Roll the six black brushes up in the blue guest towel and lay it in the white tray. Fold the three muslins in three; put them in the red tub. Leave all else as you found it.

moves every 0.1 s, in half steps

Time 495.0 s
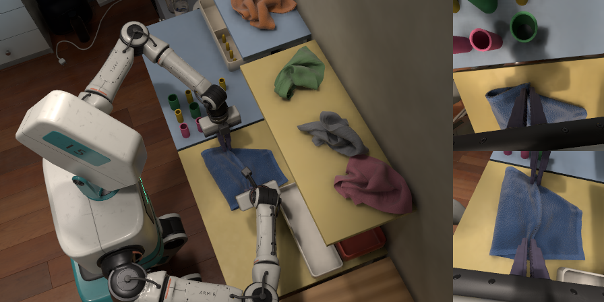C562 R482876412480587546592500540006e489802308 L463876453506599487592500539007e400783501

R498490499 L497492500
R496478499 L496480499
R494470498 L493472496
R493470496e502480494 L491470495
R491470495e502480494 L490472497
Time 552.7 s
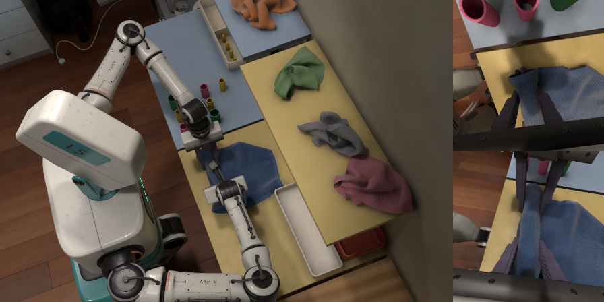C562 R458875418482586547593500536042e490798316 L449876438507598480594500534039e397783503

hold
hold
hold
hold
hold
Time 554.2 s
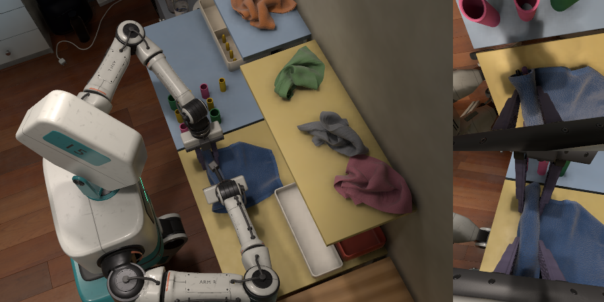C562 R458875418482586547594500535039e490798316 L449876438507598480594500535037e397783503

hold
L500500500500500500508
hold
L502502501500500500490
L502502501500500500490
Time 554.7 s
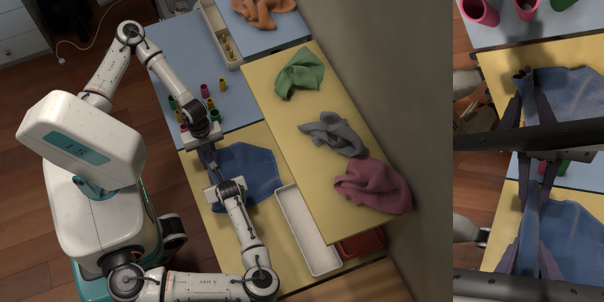C562 R458875418482586547594500535038e490798316 L449876438508598481594500534027e397783503

L500502500500500500507
hold
hold
hold
R500500500 L500500500
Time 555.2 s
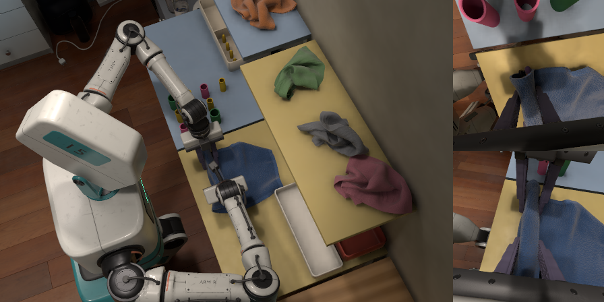C562 R458875418482586547594500535038e490798316 L449876438508598481594500535034e397783503

hold
hold
hold
hold
R497498500495500512500 L497496500495500512500
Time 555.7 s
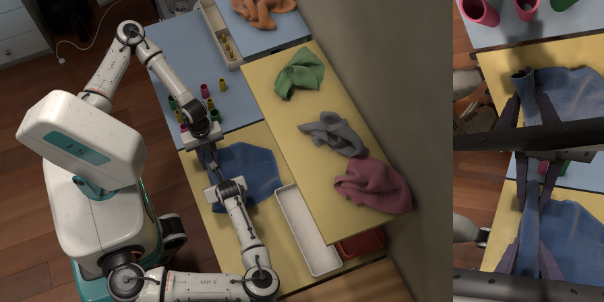C562 R458875418481586547594501535038e490798316 L449876438506598480594501535034e397783503

R496494499491500526500 L494490500491500526500
R494490500488500532500 L494490500488500532500
R492490501488500532500 L493490499488500532500
R492490501490500531500 L491490498490500531500
R492490501490500531500 L493490496488500529500
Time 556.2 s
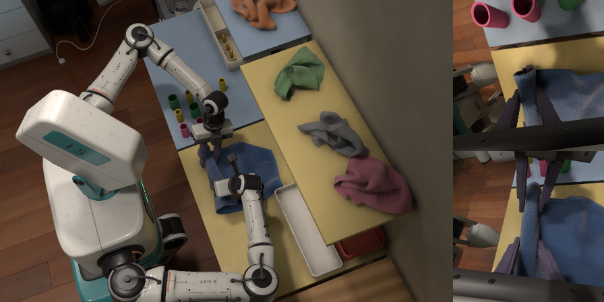C562 R456873418457582538589532533038e489802319 L447873438479593470589531533034e404784500

R493492499488500529500 L493490499488500529500
R493494499488500529500 L493492499490500531500
R493494499490500531500 L493492499490500531500
R492494501490500531500e492520525 L493494499488500529500
R492496501488500529500 L492494501488500529500
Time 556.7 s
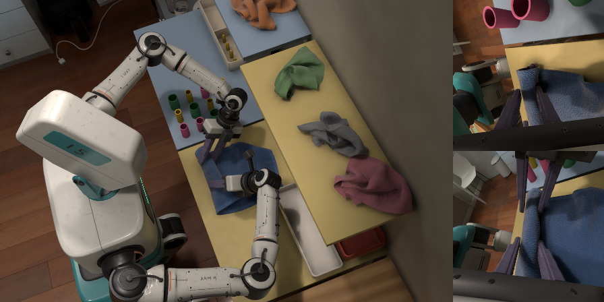C562 R454871418434570530576559528038e487808324 L445871437454579460576559528034e412789495

R492496501488500529500 L492494501490500531500
R493496499488500529500 L493494499490500531500
R493496499490500531500 L493494499490500531500
R492496501488500532500 L493496499490500531500
R493498499489500528500 L494498500489500528500
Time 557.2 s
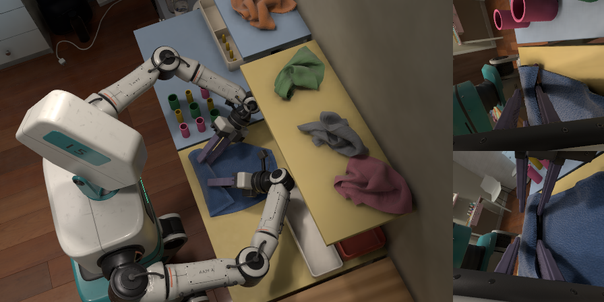C562 R452870418417550523555581521037e483815334 L443869437434558453556581521034e422797487

R497500500493500518500 L497500500493500518500e524516475
R499500502 L497500500
hold
hold
hold
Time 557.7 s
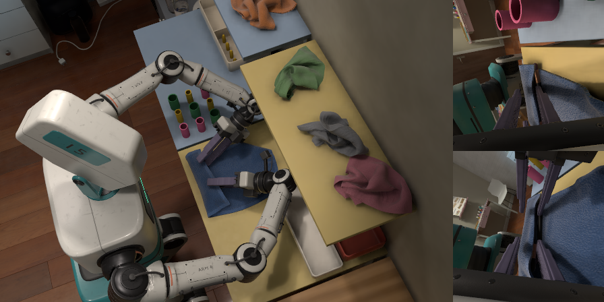C562 R452870418414547522550584519038e481817337 L443869437431553451551584519034e424799484

hold
hold
hold
R515482495500500500490 L513480509500500500494
R529466491500500497500e513472490 L523462517500500497500
R529470493505500488500 L525470514502500488500
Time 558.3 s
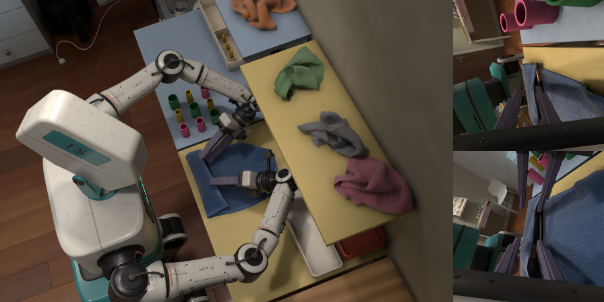C562 R455866417415547522551584519037e483814336 L445865439431554451552583519034e425797484

R520486498507500480500 L516486509507502480500
R513496503509502474500 L513496506509502474500
R512498502511502472500 L513500503509500471500
R512500502512500471500 L512500502509500471500
R513500503512500471500 L512500502509500471500
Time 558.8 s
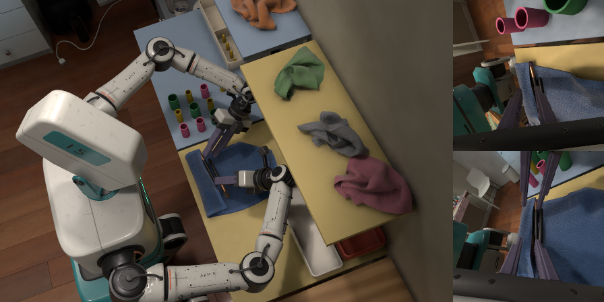C562 R459864417428564528570567525028e487808328 L449864441446572457570567524028e418789491

R513500503512502471500e512470473 L514500502507500470500
R513500503509502471500 L514500502507500470500
R513500503509500471500 L513500503509498471500
R513500503512500471500 L515500504509498471500
R513498503512502471500 L516500503510500469500
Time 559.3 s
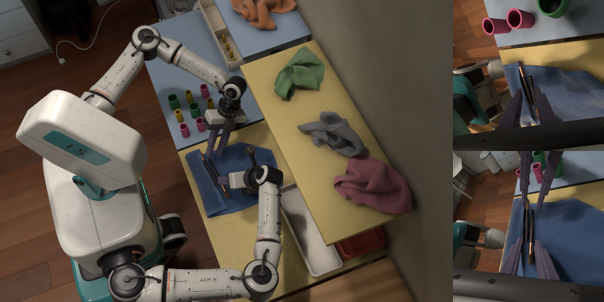C562 R462864418449578535585542531028e489800320 L453864442469588464586542529028e409783497

R516498503510502469500 L516498503510500469500
R519498503510500469500 L519498503509500471500e470482514
R523496504511500472500 L523496504509500471500e477482509
R536490504511500472500 L537494503509500471500
R550486503512502471500e502470486 L550490503507500470500
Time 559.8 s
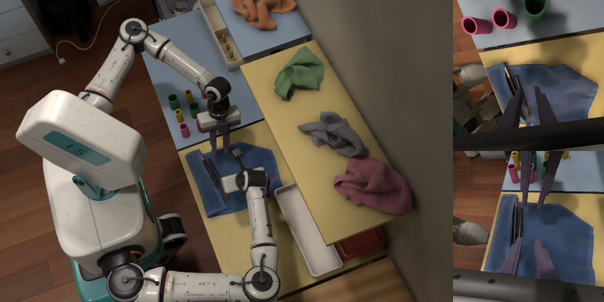C562 R469863419472585544594513533028e490794315 L460863442496596473594513532028e401779500

R558486502512502471500 L557488501507500470500
R564486502509500471500 L561490499509500471500
R565490500509500471500 L564494499511500472500
R561492499509502474500 L559496498508500475500
R537496500 L537498497503500484500
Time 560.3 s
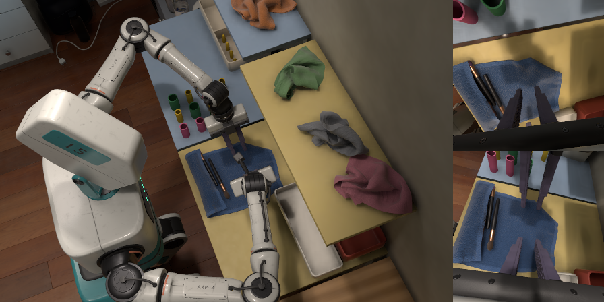C562 R485860420496585553594485532028e490789310 L476860442521596480594486532028e403777499

R513498500501500496500
L500500500501500498500
hold
hold
R470500495500498503540 L471502494499498504540
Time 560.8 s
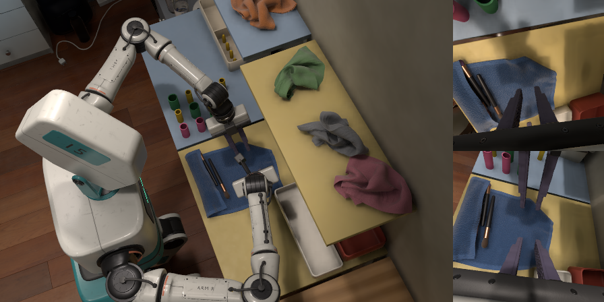C562 R487859420497585553593483532028e490789310 L478860442524595481593483531028e404777499

R440502494498496506540e500492500 L444502486499496507540e486500504
R428502492496494507540 L432502484501494508540e478490507
R430504490496494507540 L432506484502494510540
R429506487495494509540 L433508483501494511540
R429508487495494509540 L433510483501494511536
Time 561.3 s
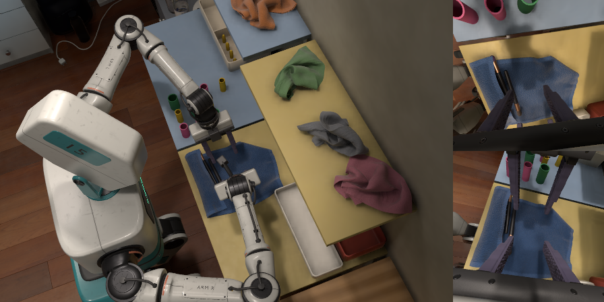C562 R469860417490586551593490536068e490789310 L461861438517597483593490536068e398776501

R431514489495496509540e501502511 L433516483499496510500
R432520490495498509540e500506518 L436522482498498512500
R440528491495498509523e501512514 L442530485497498510500
R447538489495498509500 L448536487495500509500
R467534493498500506500 L468532491
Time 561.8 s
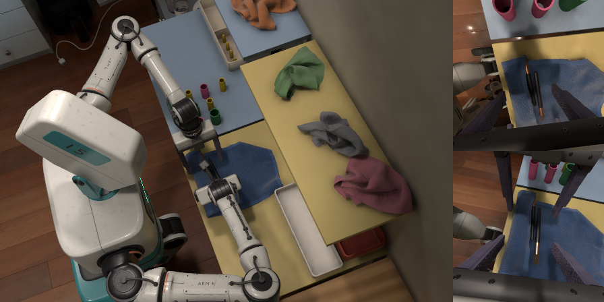C562 R452867414482587546592499539109e490792314 L444868434509598481592499539104e394780503

R490526499 L490524497
R498524499 L498524499
R500524500 L500522500
R502522501 L500522500
R502522501 L502520501
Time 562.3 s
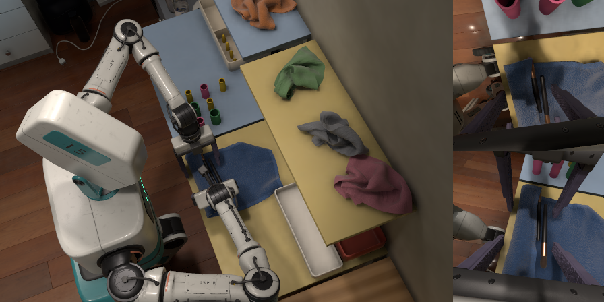C562 R451874414481587546592500538109e490796315 L443875433508598481592500538104e395783503

R500514500 L500512500
L500504500
hold
hold
R498500499499500502495 L500500500500500503496
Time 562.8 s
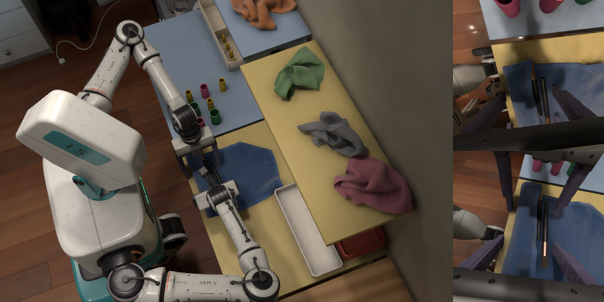C562 R451875414481587546592500538109e490797315 L443876433508598481592500538104e396784503

R498498499499500502490 L498500499500500503491
R498498499 L498498499
R497500497499500502485 L497498500500500500486e500490500
R497500497 L497500500499500502500e500492500
R497500500500500503495 L497500497499500502496
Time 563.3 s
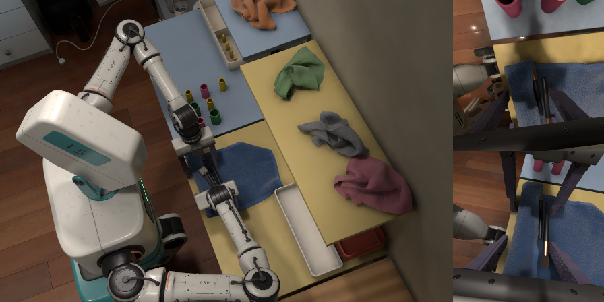C562 R450875413480587545592502538089e490797315 L442876433507598480592502538086e396782503

R497500500
R497500497499500502495 L497500497499500502495
L496500499
R496498499500500500495 L497500500499500502495
R496500499499500502500 L497500500
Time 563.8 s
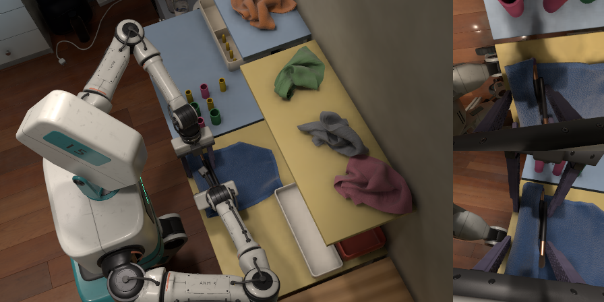C562 R449875413479587545592503538079e490797315 L441876433506598479592503538076e396783503

R497500497 L498498499500500503497
R498498499499500504500 L497498497499500504500
R498498499498500506495 L497498497498500506497
R499498502496500507500 L498498499496500507500
R499498502496500507497 L498498499495500509497
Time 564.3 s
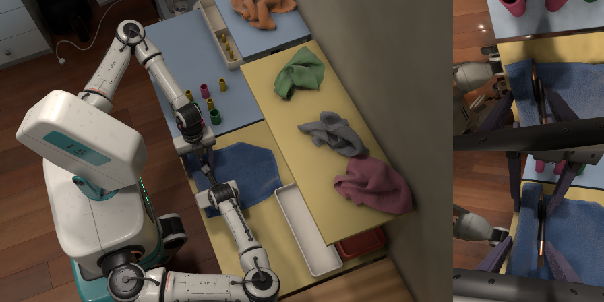C562 R449875413474587543592508538071e490797315 L441876432501597477592508538067e397782502

R498496499498500509500 L498498499496500507500
R498496499498500509496 L496498499496500507496
R498498499496500507500 L496496499496500507500
R497498500496500507500 L498498499496500507497
R500498500496500507497 L498498499498500509500
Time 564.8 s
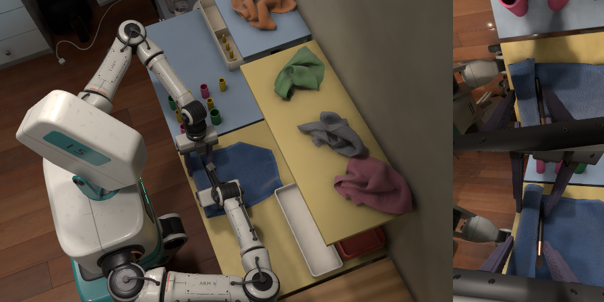C562 R448874413468586540591517538064e490798315 L440875432493596474591516538060e398783502

R500498500496500507494 L498498499498500509497
R498496499496500507500 L498496499496500507500
R497496500496500507500 L497496500496500507500
hold
hold
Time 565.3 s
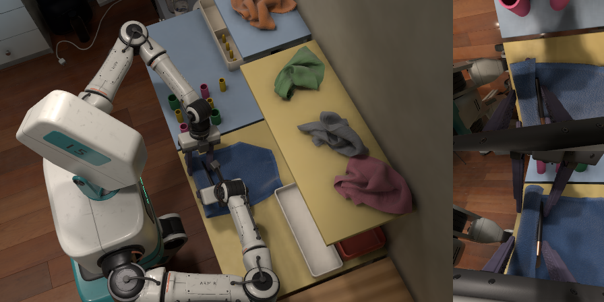C562 R448873413463585538590522537061e490799316 L440874432488595472590523537057e399783502

hold
hold
R501500498500500500497 L500500500500500500497
R501502498 L500502500
hold
hold
